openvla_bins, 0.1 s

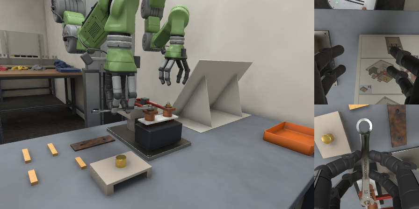R -99 8 505, -5 97 24, -47 -23 85, 7, tips 19 -13 146, 18 10 146, -18 10 145, -18 -14 146. L 72 -99 815, -6 97 25, 78 -11 62, 71, tips 18 44 147, 18 -43 146, -18 -44 147, -18 44 146. Base. Camera 271, 5 -97 -25

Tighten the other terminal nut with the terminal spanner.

127 128 131 128 136 130 0 128 128 128 128 128 128 128 128 128 128 128 128 128 128 128 128 128 128 146 128 128 128 128 128 128 128 128 128 128 128 128 128 128 128
